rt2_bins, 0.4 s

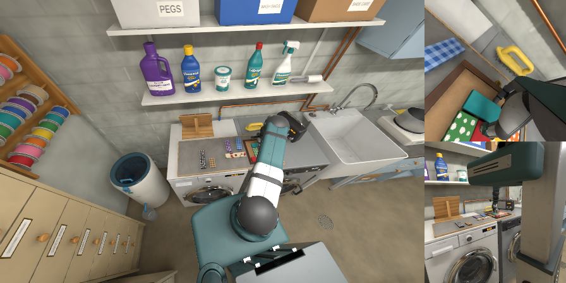R 557 -402 37, -27 -3 -96, 89 -39 -24, 30, tips 15 16 124, 15 78 125, 6 43 74. Base. Camera 12 152 958, 58 -17 -79, -28 -96 0

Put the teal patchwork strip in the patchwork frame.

0 123 129 128 128 128 126 175 128 128 128 128 128 128 128 128 128 128 128 128
